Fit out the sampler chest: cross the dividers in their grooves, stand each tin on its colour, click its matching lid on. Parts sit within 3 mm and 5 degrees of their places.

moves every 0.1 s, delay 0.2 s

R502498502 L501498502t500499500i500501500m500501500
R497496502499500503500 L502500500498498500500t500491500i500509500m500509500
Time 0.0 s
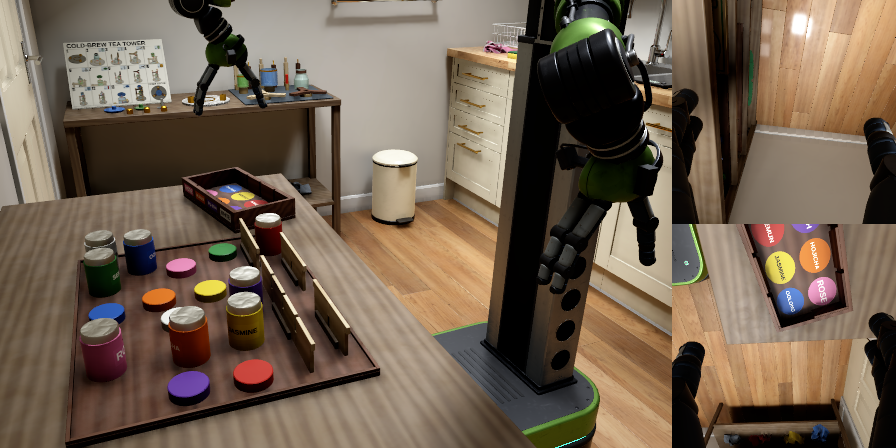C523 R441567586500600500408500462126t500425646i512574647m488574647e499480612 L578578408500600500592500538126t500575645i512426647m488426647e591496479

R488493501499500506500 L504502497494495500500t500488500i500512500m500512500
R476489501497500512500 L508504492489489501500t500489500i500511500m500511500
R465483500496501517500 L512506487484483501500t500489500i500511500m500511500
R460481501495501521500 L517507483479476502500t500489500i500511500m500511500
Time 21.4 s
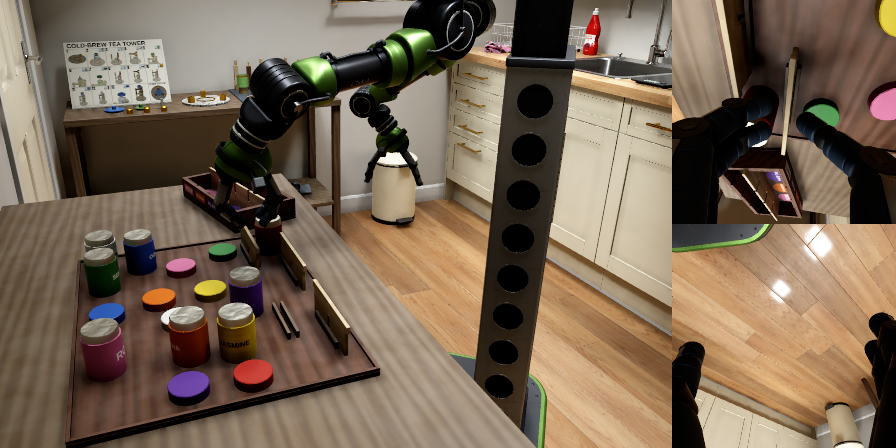C523 R540632649507599514407502536126t500425646i512574647m488574647e580522622 L463595487502596528406511469019t500519645i512482646m488483646e546522528

L501525500
L501518500
hold
L501504500
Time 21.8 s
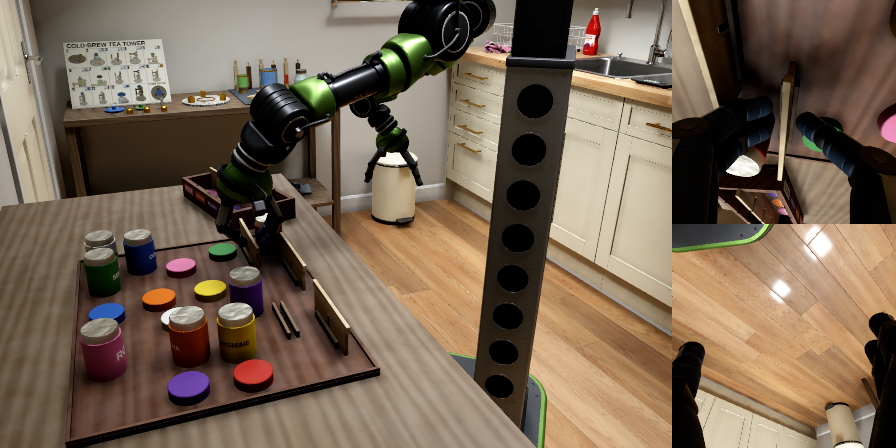C523 R540632649507599514407502536126t500425646i512574647m488574647e580522622 L463605487502596528405511470019t500519645i512482646m488483646e544522526

hold
hold
L501499500
hold
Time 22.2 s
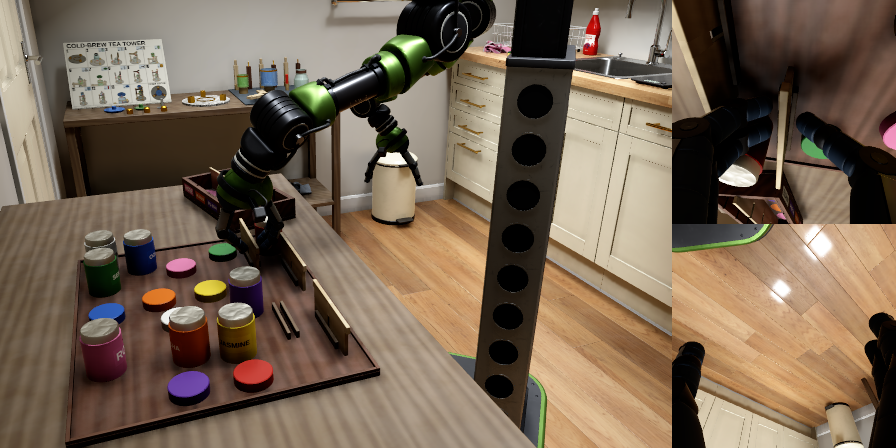C523 R540632649507599514407502536126t500425646i512574647m488574647e580522622 L463606487502596528405511469019t500519645i512482646m488483646e543522526

hold
Lt500497500i500502500m500502500
Lt500496500i500504500m500504500
Lt500496500
Lt500496500i500504500m500504500
Lt500496500i500504500m500504500
Lt500496500i500504500m500504500
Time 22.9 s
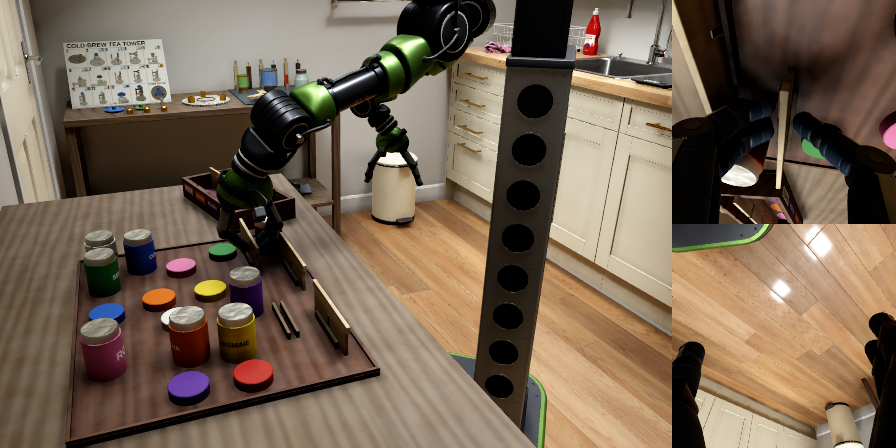C523 R540632649507599514407502536126t500425646i512574647m488574647e580522622 L463606487502596528405511469012t500515645i512486646m488486646e543522526

Lt500496500i500504500m500504500
Lt500496500i500504500m500504500
Lt500501500i500504500m500501500
Lt500489494i500508496m500508496
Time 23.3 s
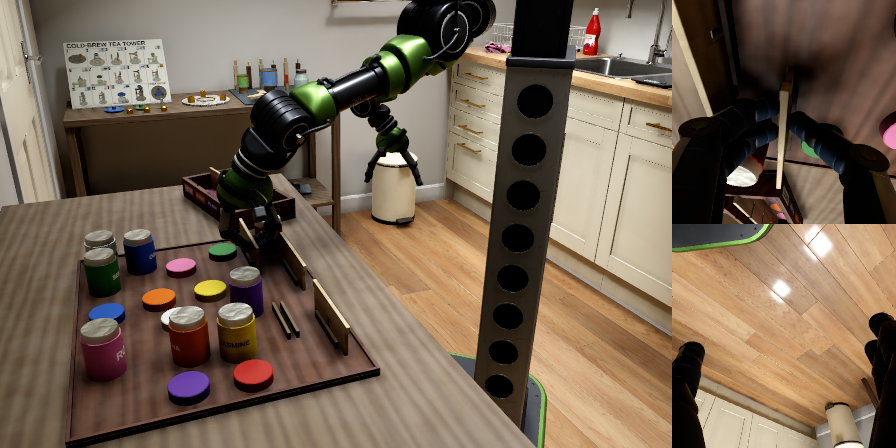C523 R540632649507599514407502536126t500425646i512574647m488574647e580522622 L463606487502596528405511469004t500511645i512490646m488490646e543522526

Lt500475485i500518490m500519490
Lt500465475i500527484m500528484
L501498500i500526485
L500489500t500468478
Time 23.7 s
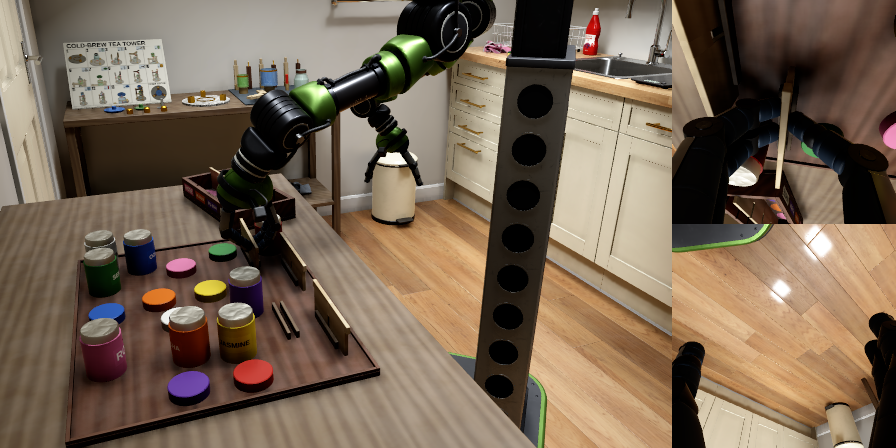C523 R540632649507599514407502536126t500425646i512574647m488574647e580522622 L463606487502596528405511469000t500509644i512492645m488492646e543522526

L500476501500501500500
L496458505500504500500t500469479m500527484
L493446511500509500500
L484449525500518500500
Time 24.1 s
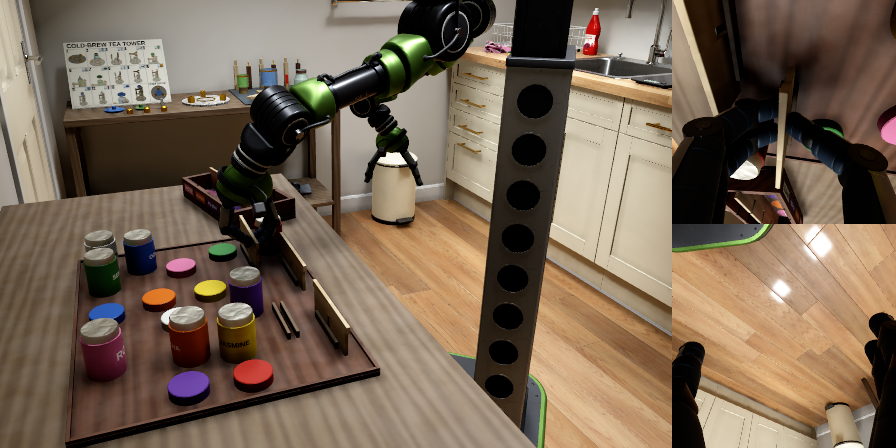C523 R540632649507599514407502536126t500425646i512574647m488574647e580522622 L463602487502596528405511470000t500508643i512492645m488492646e545522527

L476462540500528500500
L471479553500536500500
L470490561501540500500
L473497566501541499500
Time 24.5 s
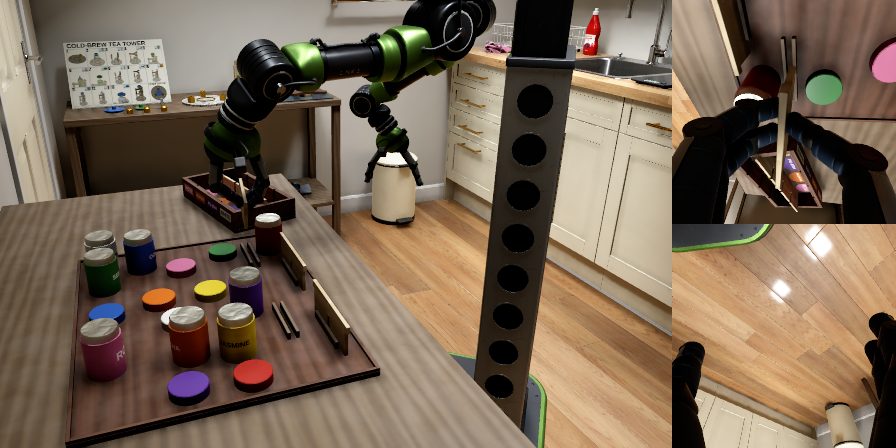C523 R541632649507599514407502536126t500425646i512574647m488574647e580522622 L458587494507596526401511487000t500508643i512492645m488492645e545522526

L477499568501542500500
L482500570501542500500
L486501570501541500500
L491505568501539500500
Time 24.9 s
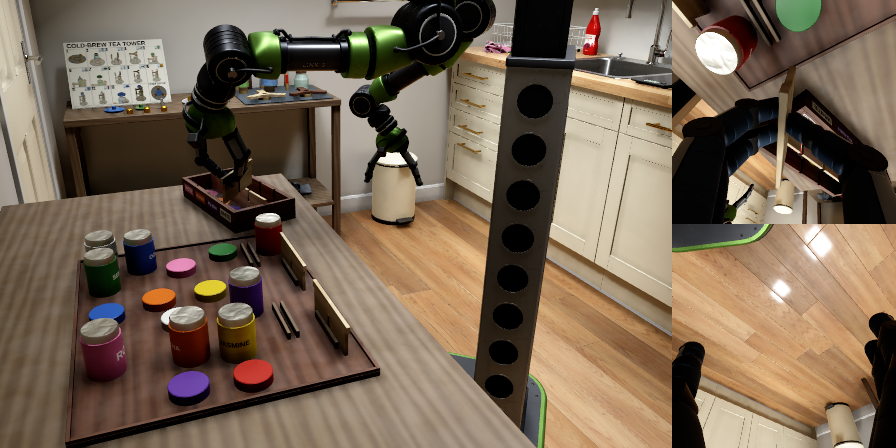C523 R540632649507599514407502536126t500425646i512574647m488574647e580522622 L449585515519596519407512534000t500508643i512492645m488492645e538522521

L495511563501537500500
L498517548502528500500
L499521531502518500500
L500517515
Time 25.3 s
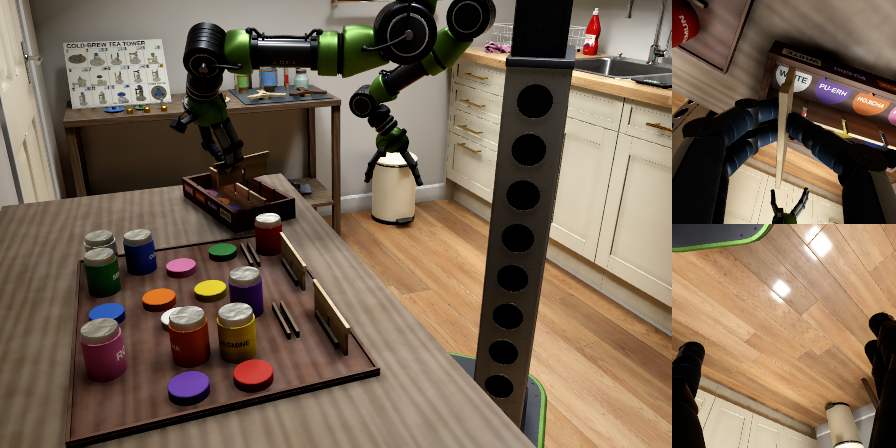C523 R540632649507599514407502536126t500425646i512574647m488574647e581522622 L445587541527596507437512577000t500508643i512492645m488492645e526522521

L501510506501503500500
hold
hold
L501499499
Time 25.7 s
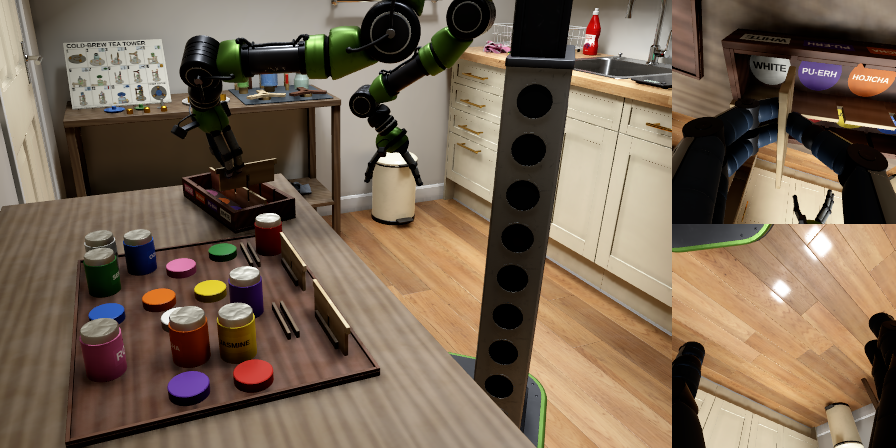C523 R540632650507599514407502536126t500425646i512574647m488574647e581522621 L445592547528596505446512583000t500508643i512492645m488492645e524522522

hold
L500502500501500498500t500470480i500527484m500528483
L500505500501501495500
L500506500501501493500
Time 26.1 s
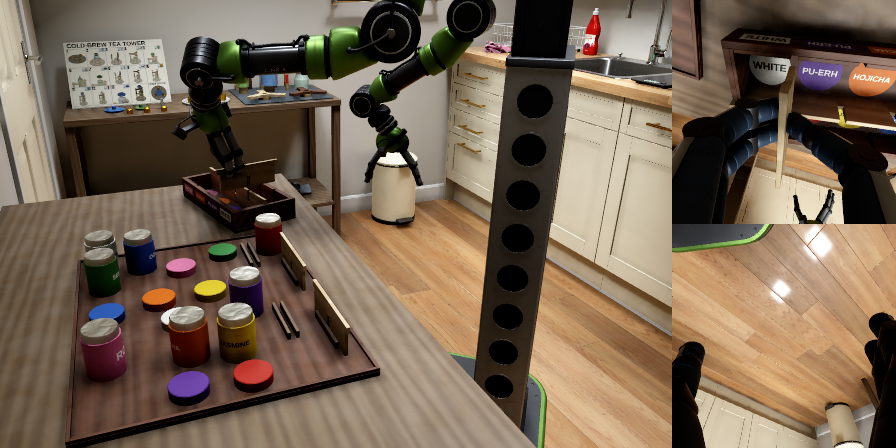C523 R540632649507599514407502536126t500425646i512574647m488574647e581522622 L445592546528596505446511583000t500508643i512492645m488492645e524522522

L499506499501501494500
L499506499502500496500
L500506499502500497500
L500506499503500497500
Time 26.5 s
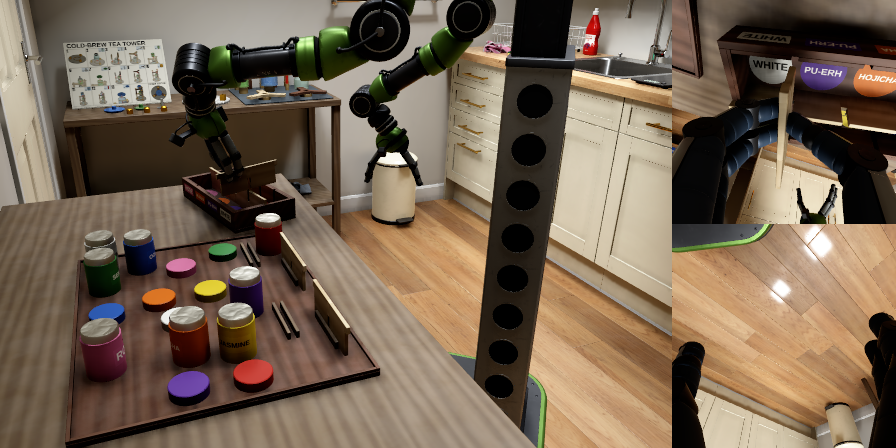C523 R540632649507599514407502536126t500425646i512574647m488574647e581522622 L445595546535594506448514584000t500508643i512492645m488492645e519521522

L501506499
L500506499
L500505499
L499503499
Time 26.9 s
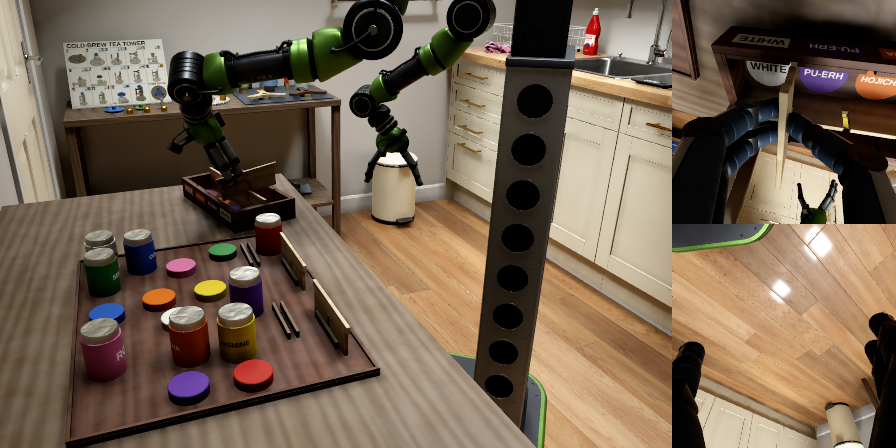C523 R540632649507599514407502536126t500425646i512574647m488574647e581522621 L445597546538592508448514584000t500508643i512492645m488492645e516520522

L499501499
L499500499
L500499499499500501500
L501499500498500503500
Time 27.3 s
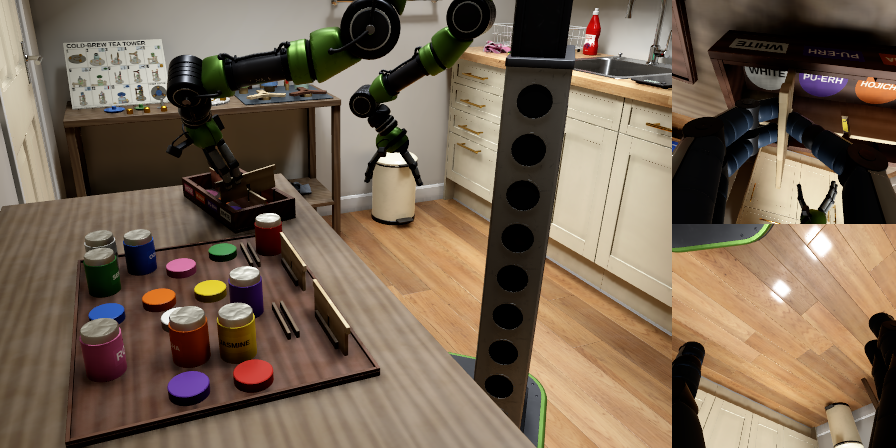C523 R540632649507599514407502536126t500425646i512574647m488574647e581522621 L444598546538592509448513584000t500508643i512492645m488492645e515520522

L503499501497500505500
L504500501496500506500
L503500501496500505500
L503502501497500504500
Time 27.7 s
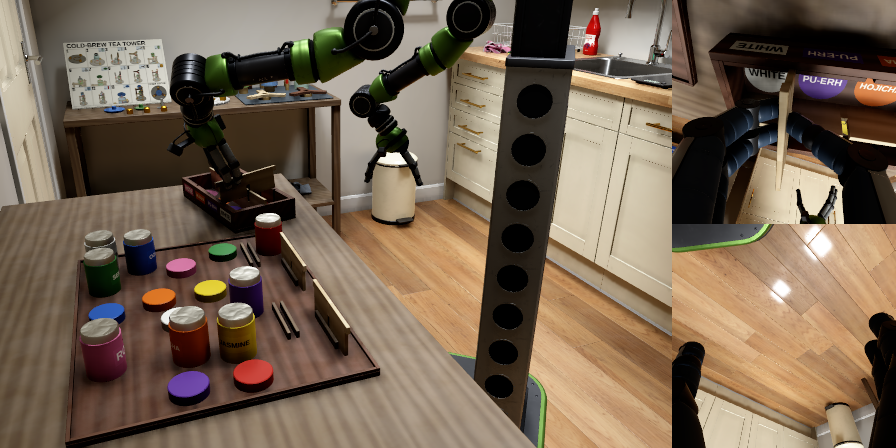C523 R540632649507599514407502536126t500425646i512574647m488574647e581522621 L444598546535594507447514584000t500508643i512492645m488492645e517520522

L502503501
L502505500
L501504500
hold
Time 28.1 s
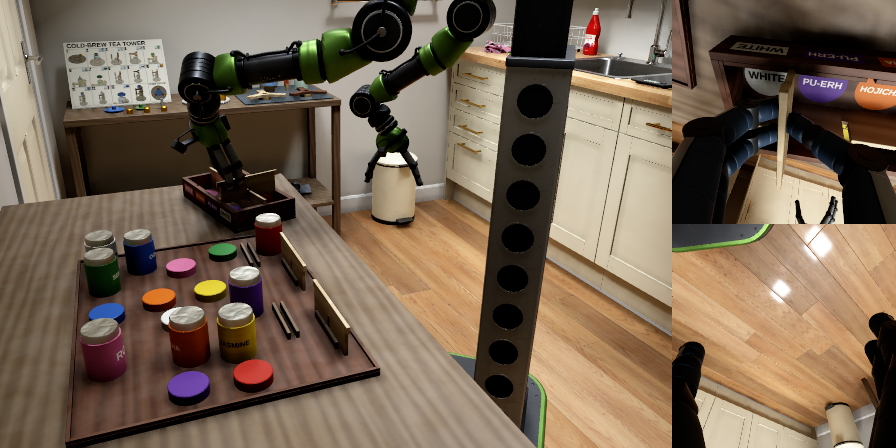C523 R540632649507599514407502536126t500425646i512574647m488574647e581522622 L445599546530595503447514584000t500508643i512492645m488492645e520521522

L501500500
hold
Lt500470481i500527483
hold
L501503500
L502508501499500500500
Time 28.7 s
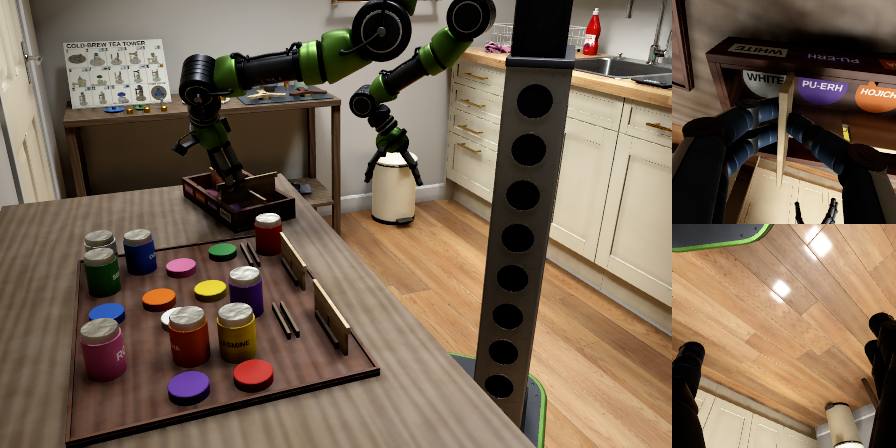C523 R540632649507599514407502536126t500425646i512574647m488574647e581522621 L445600546530595503447514584000t500508643i512492645m488492645e520521522

L502513501
L502515500
L501514500
L501511500
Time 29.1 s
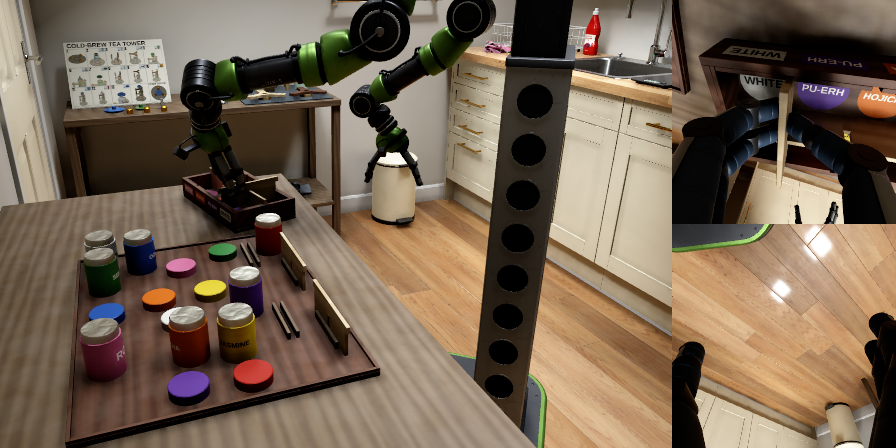C523 R540632649507599514407502536126t500425646i512574647m488574647e581522621 L445604547531595503447515583000t500508643i512492645m488492645e519521522

L501507500
hold
hold
hold
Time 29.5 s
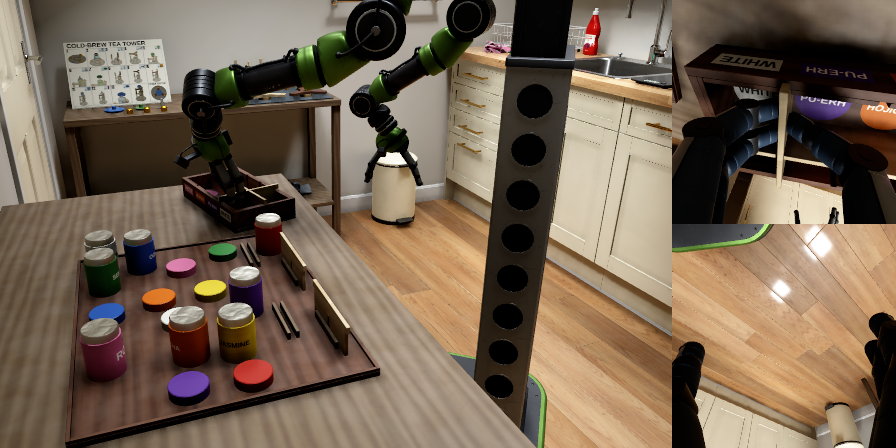C523 R540632649507599514407502536126t500425646i512574647m488574647e581522621 L445607547530595503447515583000t500508643i512492645m488492645e518521522

Lt500484492i500515493m500515493
L501499500t500499500i500501500m500501500
Lt500501500i500499500m500499500
L501496500t500502500i500498500m500498500
L501486499t500503499i500497499m500497499
L502472498500499500500t500505500i500495500m500494500
L506459490499498501500t500507501i500494501
L511453479499495501500i500495501m500495501
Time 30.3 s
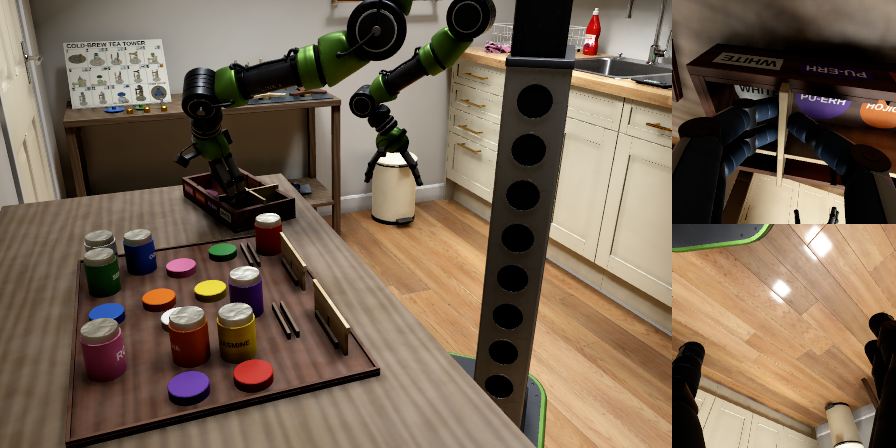C523 R540632649507599514407502536126t500425646i512574647m488574647e581522621 L445605547531595503447515583005t500511644i512489646m488489646e519521522

L520465460499490502500
L527481443498485503500
L533494432497481503500
L535499429497479503500
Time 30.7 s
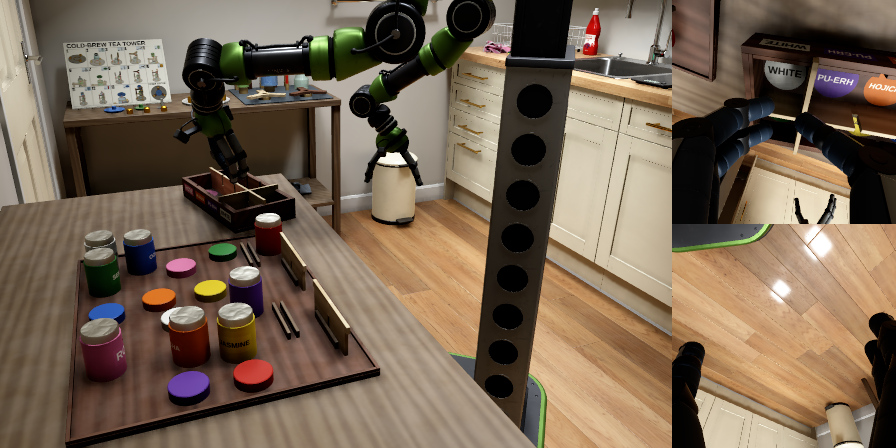C523 R540632650507599514407502536126t500425646i512574647m488574647e581522621 L449591538528596504440514579018t500518645i512483646m488483646e531522520

L535500429496477503500
L535500429496476503500
L535500429495474503500
L535500428495473503500
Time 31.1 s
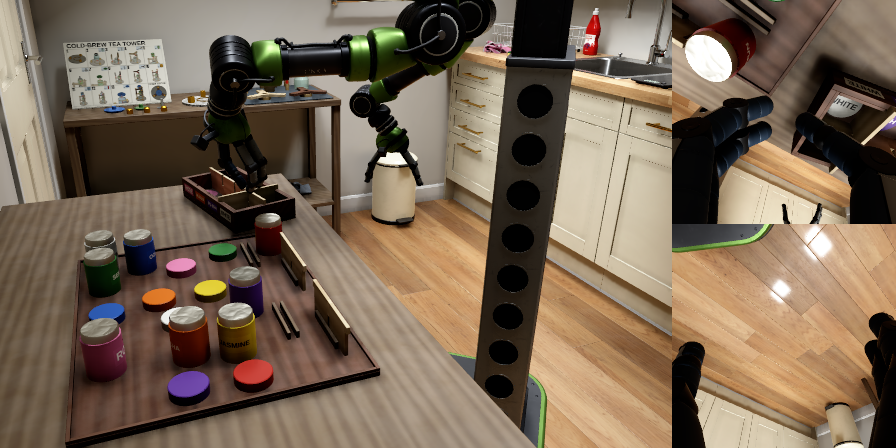C523 R540632649507599514407502536126t500425646i512574647m488574647e580522622 L460590514523597508422513561018t500518645i512483646m488483646e545522523

L535500428495472502500
L534500428495472501500
L535500428494472501500
L535500428494473501500
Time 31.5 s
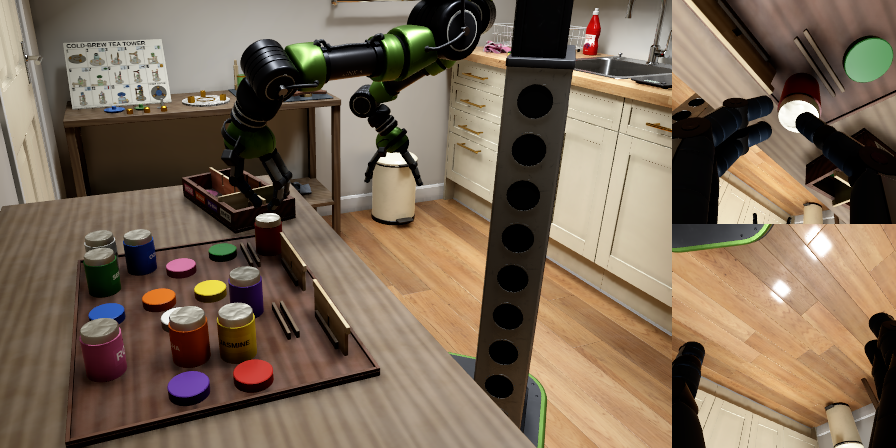C523 R540632650507599514407502536126t500425646i512574647m488574647e580522622 L470590493517598510408513536018t500518645i512483646m488483646e548521528

L535501427494474501500
L534501428494476500500
L534501427494477499500
L534502428494479499500
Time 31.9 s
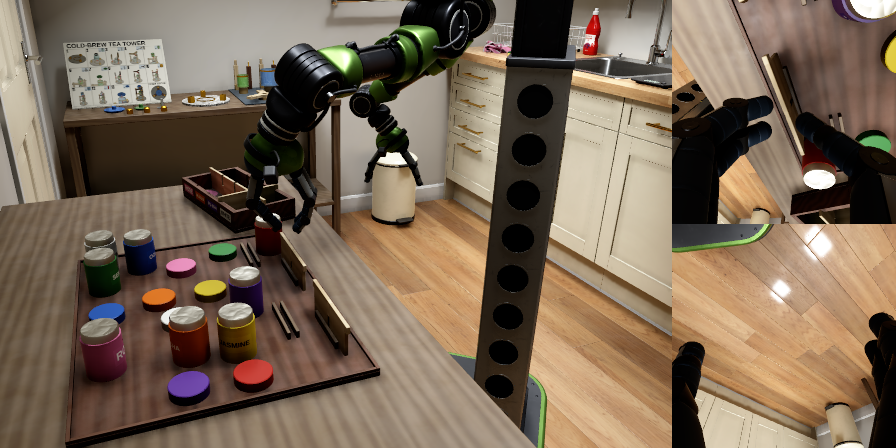C523 R540632649507599514407502536126t500425646i512574647m488574647e580522622 L482590465512599509401512500018t500518645i512483646m488483646e542522529

L534503430495481499500
L531505435495484499500
L525507447496488499500
L519509462497492499500
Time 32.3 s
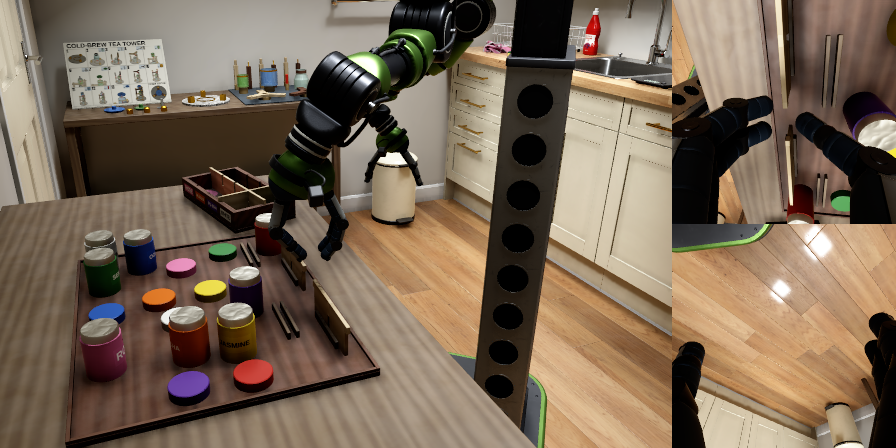C523 R540632649507599514407502536126t500425646i512574647m488574647e580522622 L492591444511599507403512478018t500518645i512483646m488483646e537522522

L511507478
L505503491498498500500
L502500498
hold
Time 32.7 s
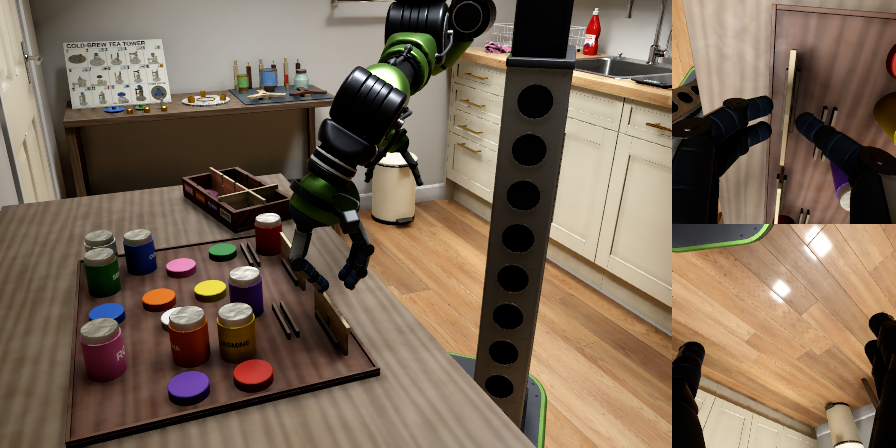C523 R540632649507599514407502536126t500425646i512574647m488574647e580522622 L499594428511599505406512467018t500518645i512483646m488483646e534522513

hold
L500509501
L500519502
L500527502
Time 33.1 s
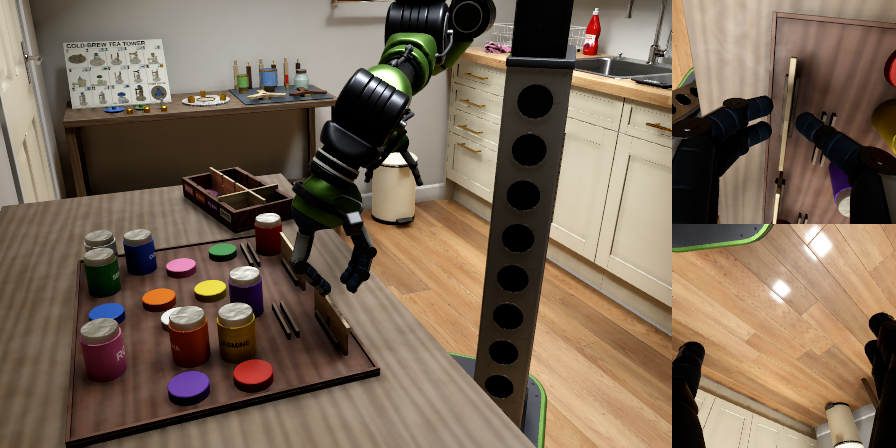C523 R540632649507599514407502536126t500425646i512574647m488574647e580522622 L499594428511599503407511466018t500518645i512483646m488483646e534522513

L500528501
L500524501
L501518501
L501510501
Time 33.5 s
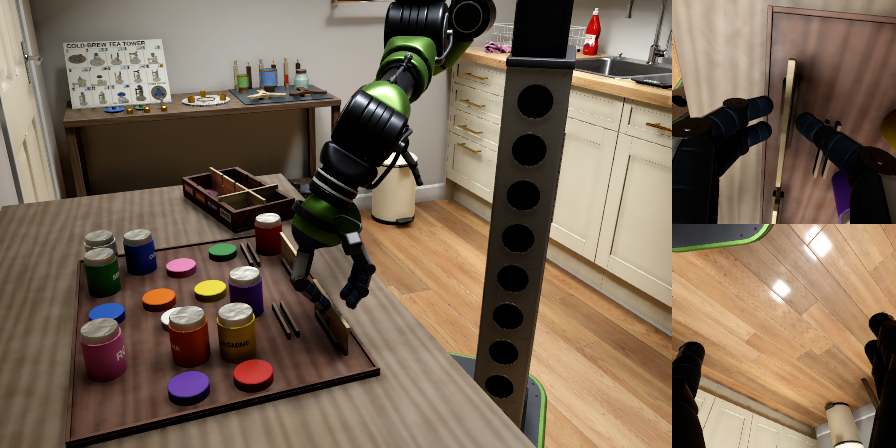C523 R540632649507599514407502536126t500425646i512574647m488574647e580522622 L499603428511599504407511466018t500518645i512483646m488483646e534522511

hold
hold
hold
Lt500497500i500504500m500503500
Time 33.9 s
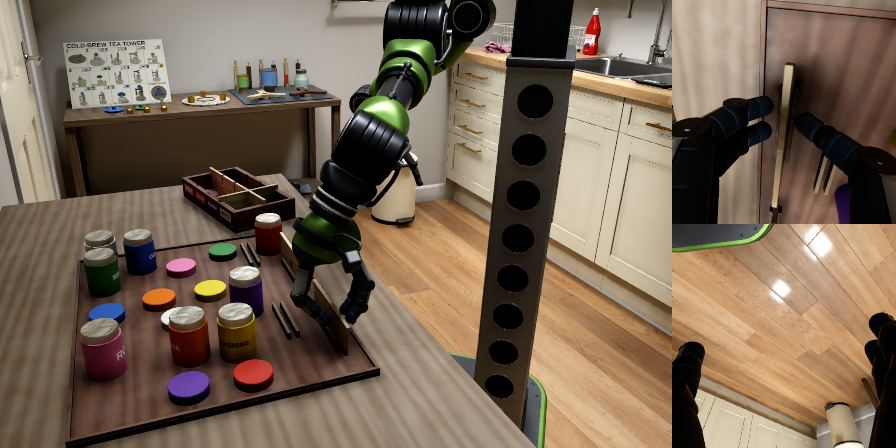C523 R540632649507599514407502536126t500425646i512574647m488574647e580522622 L499606428511599504407511466018t500518645i512483646m488483646e534522511

Lm500504500
Lt500497500i500504500m500504500
Lt500497500i500505500m500504500
Lt500497500m500504500
Lt500497501i500505500m500504500
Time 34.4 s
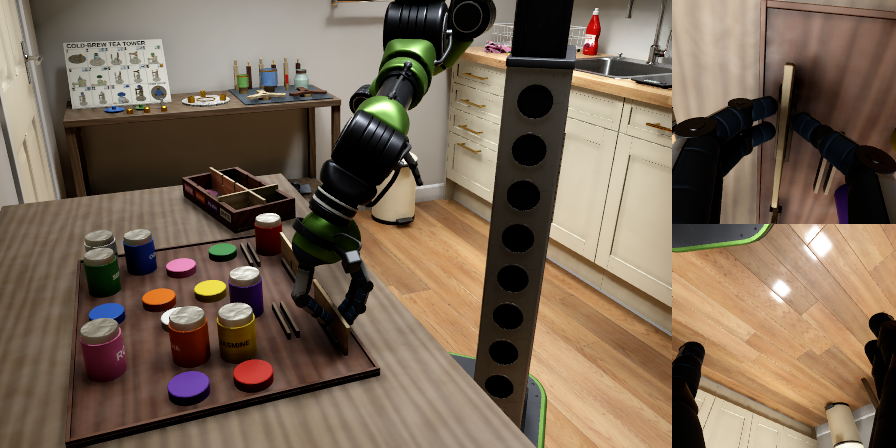C523 R540632649507599514407502536126t500425646i512574647m488574647e580522622 L499606428511599504407511466012t500515645i512487646m488487646e534522511

Lt500497501i500505500m500505500
Lt500496500i500505500m500505500
Lt500499500i500501500m500505500
Lt500493497i500505498m500505498
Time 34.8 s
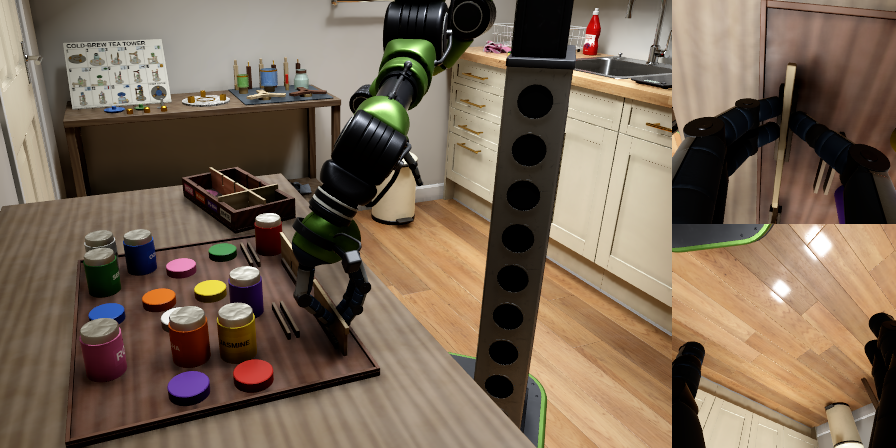C523 R540632649507599514407502536126t500425646i512574647m488574647e580522622 L499606428511599504407511466004t500512646i512491647m488491647e534522511

Lt500479489i500516492m500515492
Lt500467478i500526485m500525485
L501497500t500465475i500529482m500527483
L501486500t500466476
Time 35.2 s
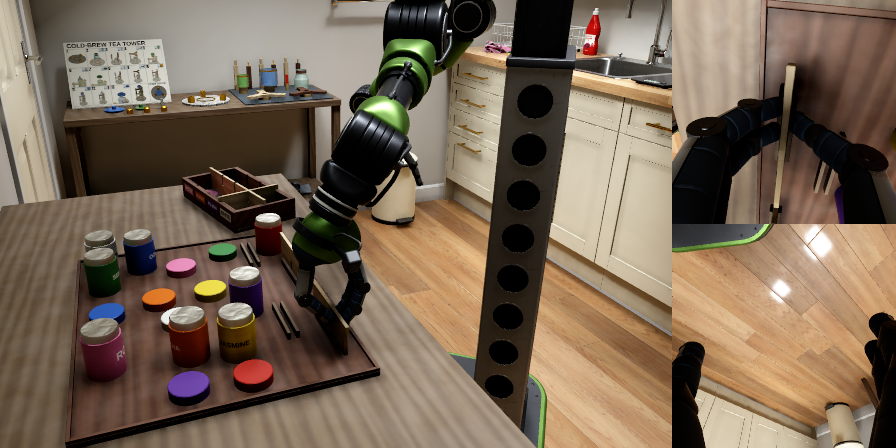C523 R540632649507599514407502536126t500425646i512574647m488574647e580522622 L499606428511599504407511466000t500510644i512493646m488493646e534522511

L500471500500501500500t500467478m500528483
L499452502
L495441506500502500500
L482449520500506500500
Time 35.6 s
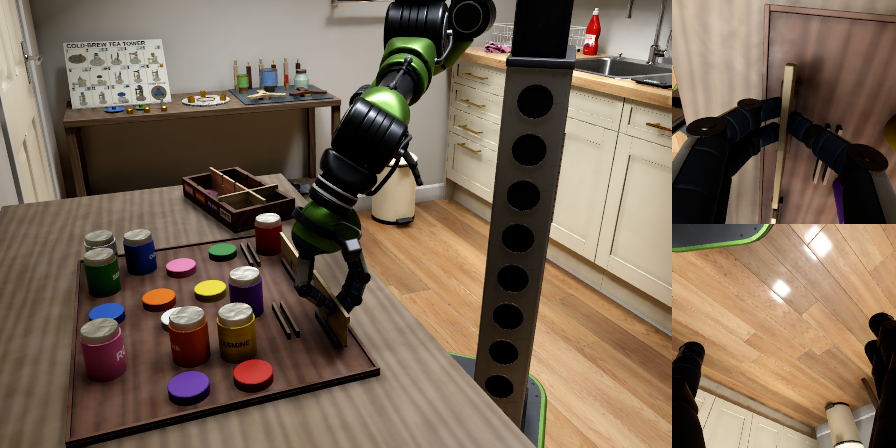C523 R540632649507599514407502536126t500425646i512574647m488574647e580522622 L499598428511599503406511467000t500509644i512493646m488493646e534522513

L467467536501511500500
L455485550501515500500
L449495556501518500500
L449499559500519500500
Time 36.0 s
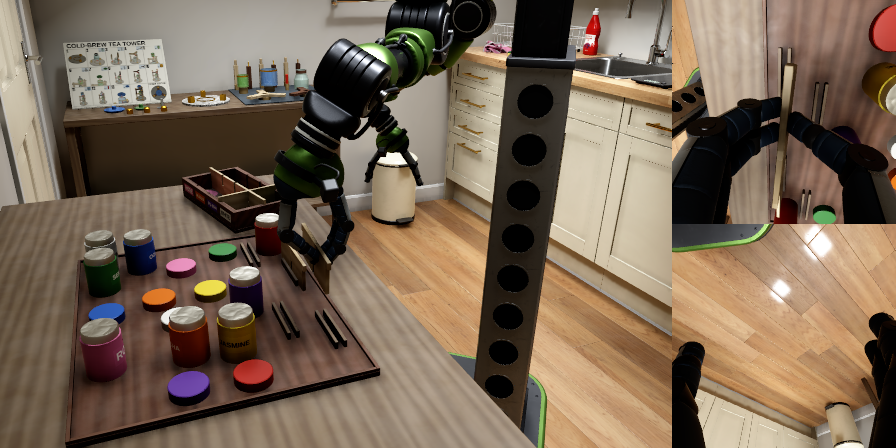C523 R540632649507599514407502536126t500425646i512574647m488574647e580522622 L490585438511599502403511477000t500509644i512493646m488493646e536522519

L450500561500520500500
L453500563500521501500
L455500564501522501500
L458500567501522501500
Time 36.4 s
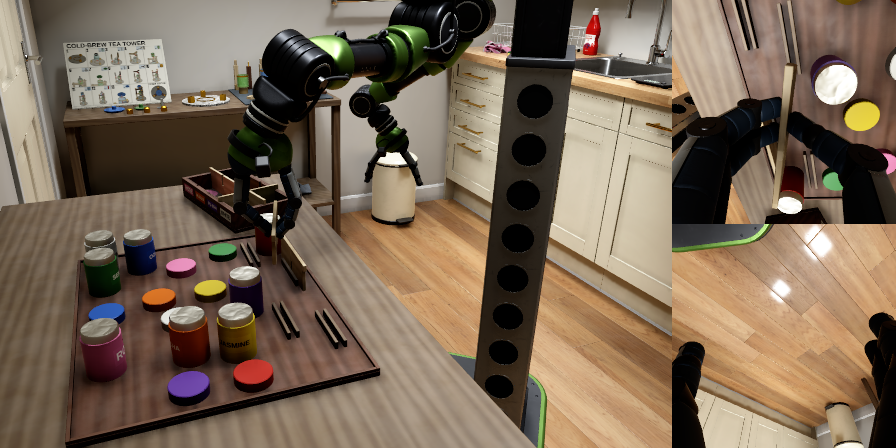C523 R540632649507599514407502536126t500425646i512574647m488574647e580522622 L474584456512599499401512497000t500509644i512493646m488493646e539522524

L460500568501522501500
L463500570501522501500
L466500571501522501500
L469500573501522501500
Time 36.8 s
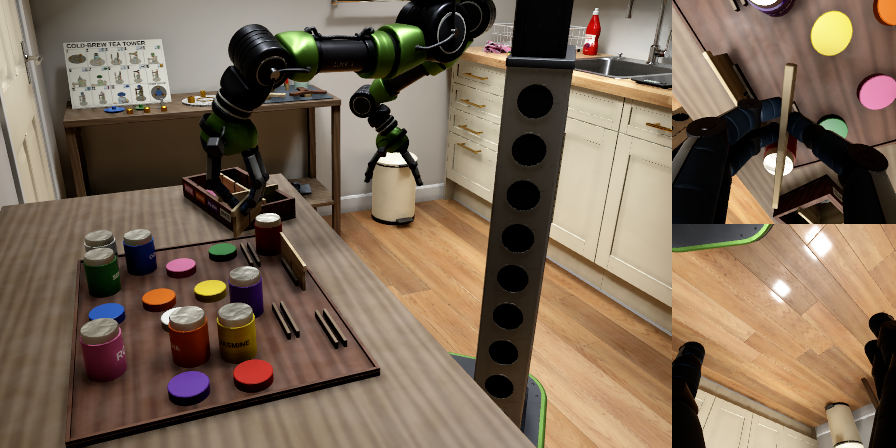C523 R540632649507599514407502536126t500425646i512574647m488574647e580522622 L460584479512599496403512522000t500509644i512493646m488493646e542522524

L472500574501522501500
L475500575501522500500
L478500576501521500500
L481500577501521500500t500468479i500529482m500528482
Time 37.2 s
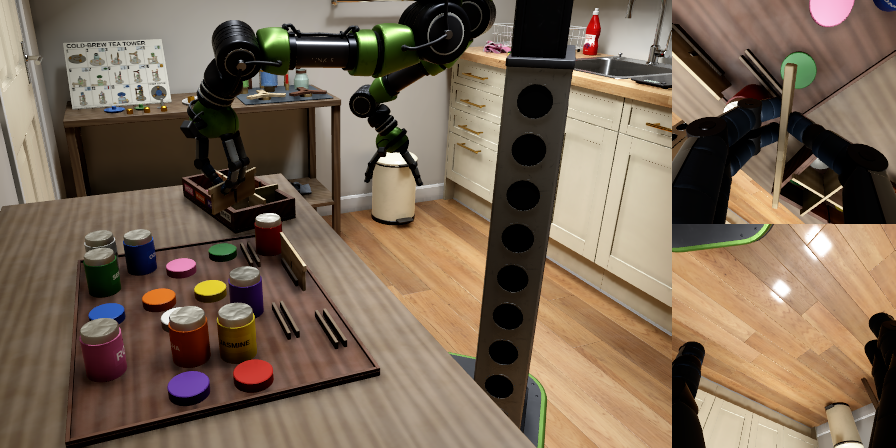C523 R540632649507599514407502536126t500425646i512574647m488574647e580522622 L448584507510599493414512550000t500509644i512493646m488493646e542522522

L484500578501520501500
L486500578502519501500
L488501578502517500500
L489504575501516500500
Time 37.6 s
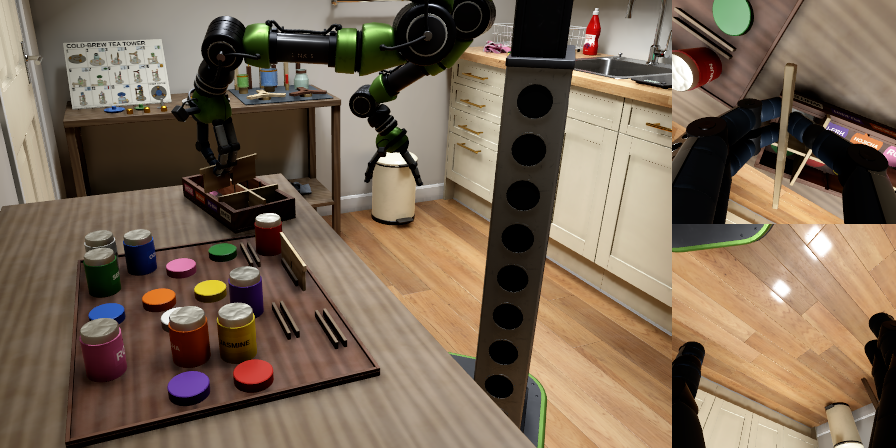C523 R540632649507599514407502536126t500425646i512574647m488574647e580522622 L442585534508599491428512569000t500509644i512493646m488493646e536522520

L490510569501514500500
L493518551501510500500
L496522532
L498517514501502501500
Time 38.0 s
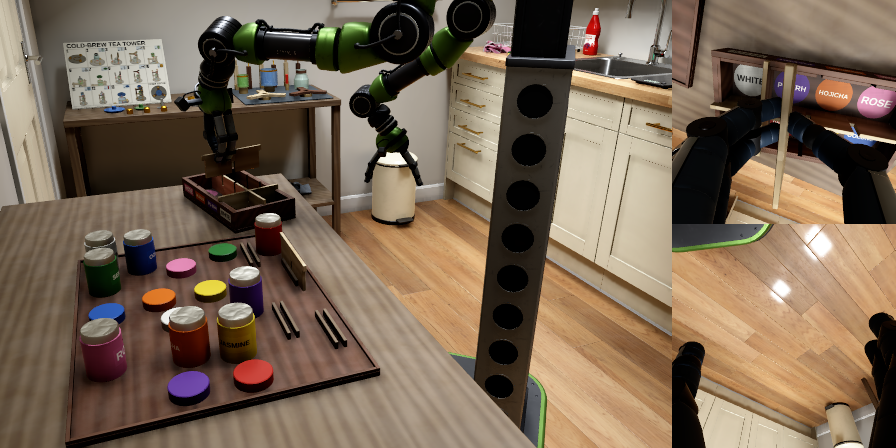C523 R540632650507599514407502536126t500425646i512574647m488574647e581522622 L439587555507599490440512579000t500509644i512493646m488493646e529522522

L500509505501501501500
hold
hold
hold
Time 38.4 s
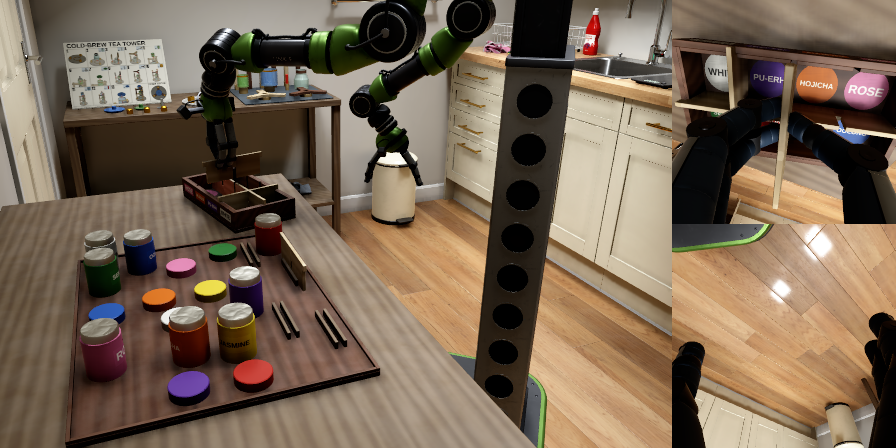C523 R540632649507599514407502536126t500425646i512574647m488574647e581522621 L438592561506599490443512581000t500509644i512493646m488493646e526522524

hold
L501502499501500498500
L501504499501501496500
L501506499501501494500
L500506499502501495500
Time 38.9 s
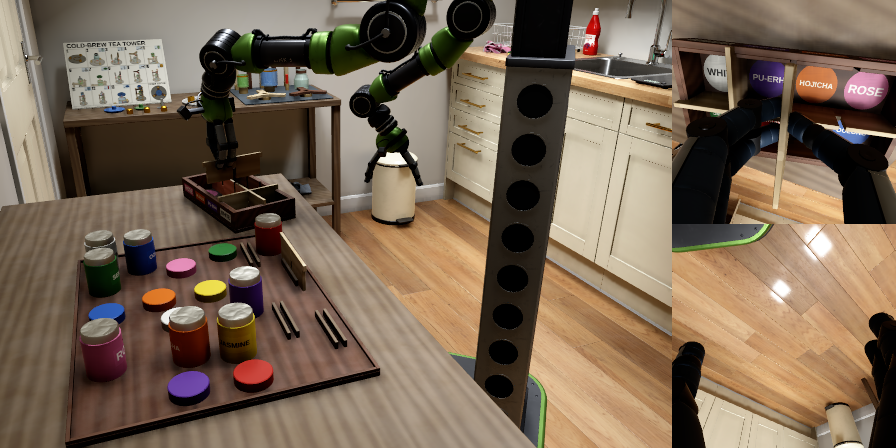C523 R540632650507599514407502536126t500425646i512574647m488574647e581522622 L438593561507599491443512581000t500509644i512493646m488493646e525522524

L500507499502501496500
L499506499503500497500
L500506498502500497500
L500506498
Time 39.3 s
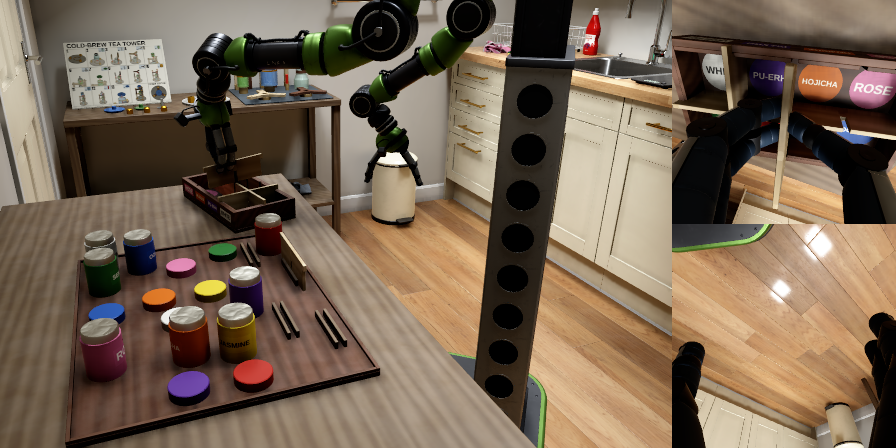C523 R540632650507599514407502536126t500425646i512574647m488574647e581522621 L438595561513599493445513582000t500509644i512493646m488493646e521521525

L501506499t500469480m500529482
L500505499
L499502499
hold
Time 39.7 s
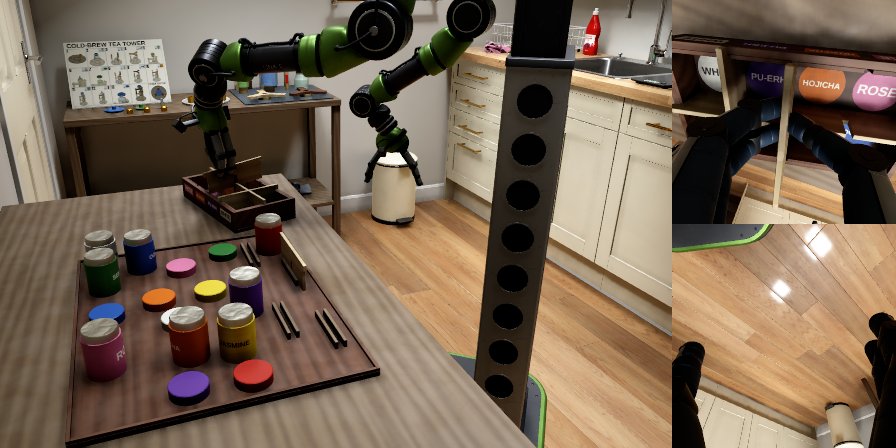C523 R540632649507599514407502536126t500425646i512574647m488574647e581522621 L438597561515599494445513582000t500509644i512493646m488493646e520521525

L499499499
L500499499499500501500
L501499500498500503500
L503500501497500505500
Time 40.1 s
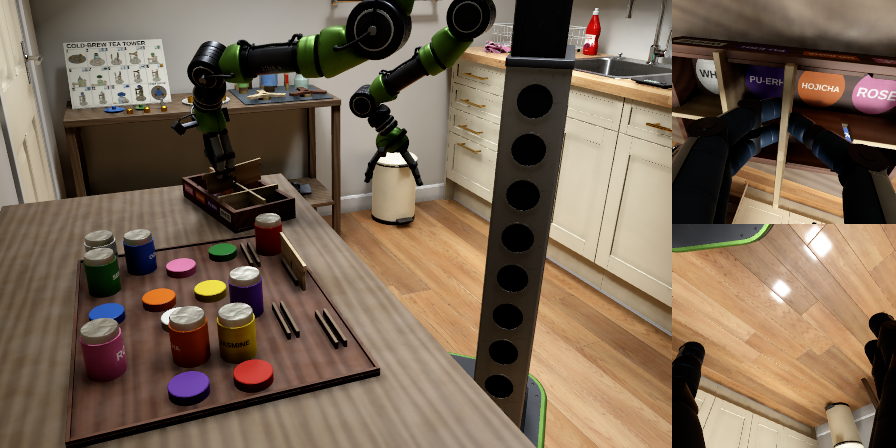C523 R540632649507599514407502536126t500425646i512574647m488574647e581522621 L437598560515599494445513582000t500509644i512493646m488493646e519521525

L503501501496500506500
L503502501497500505500
L503503501497500504500i500530481m500529481
L502504501
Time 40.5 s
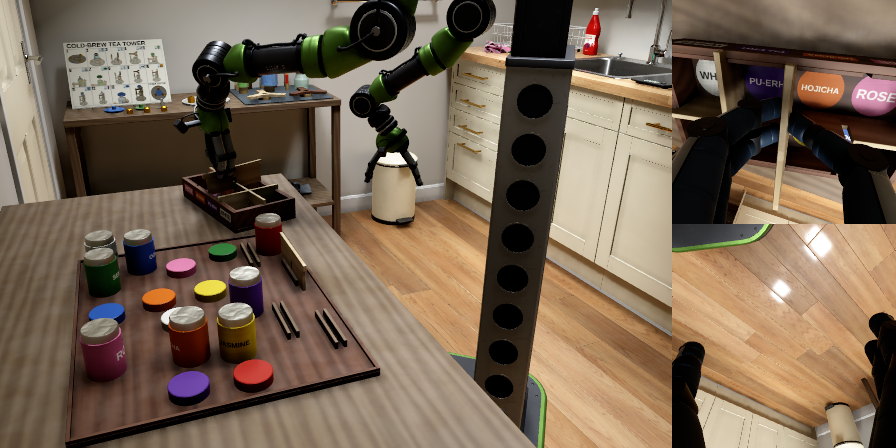C523 R540632650507599514407502536126t500425646i512574647m488574647e581522621 L438598561511599491444513582000t500509644i512493646m488493646e522521525

L501505500
hold
hold
hold
